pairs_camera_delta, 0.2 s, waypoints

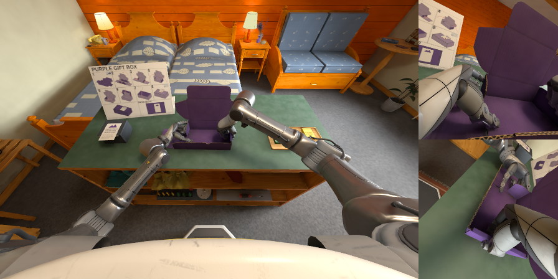R 104 -7 746, 32 60 73, -94 9 33, 0, tips 16 35 134, 18 55 132, 7 48 68, -11 47 60. L -108 -41 782, 83 10 56, 15 91 -39, 64, tips 10 -1 135, 16 -116 133, 7 -47 79, -11 -44 70. Base. Head 0 52. Camera 630, 0 -61 -79

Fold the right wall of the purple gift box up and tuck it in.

R: position x=+3 y=+10 z=+13 rotation rx=-0.7 ry=+0.9 rz=-0.6 grip=-1 thumb thumb_x=+4 thumb_y=+32 thumb_z=-14 index index_x=+4 index_y=-22 index_z=-11 middle middle_x=+0 middle_y=+0 middle_z=-1 ring ring_x=+0 ring_y=+0 ring_z=+0 | L: position x=-1 y=+6 z=+8 rotation rx=+1.7 ry=-0.8 rz=+0.9 grip=+4 thumb thumb_x=-2 thumb_y=+6 thumb_z=-1 index index_x=+1 index_y=+4 index_z=+2 middle middle_x=+0 middle_y=+0 middle_z=+0 ring ring_x=+0 ring_y=+0 ring_z=+0 | base forward=+0 left=+0 turn_left=+0.0
